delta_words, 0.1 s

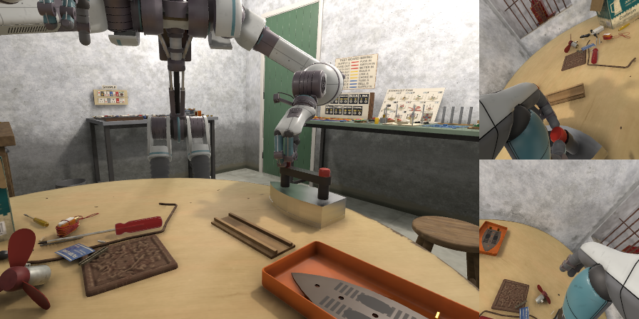R -310 -131 563, 0 100 0, 25 0 -97, 119, tips 21 -14 152, 30 130 154, 6 130 155. L 131 178 749, 0 100 0, 46 0 89, 11, tips 24 -34 133, 27 -77 135, 9 -54 91. Base. Camera 291, 0 21 98, 100 0 0

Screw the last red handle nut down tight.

R right 0i500500500m500500500 L left 1 up 1 near 1 cw 7 close 11t501495498i501505498m500500496 B500500500
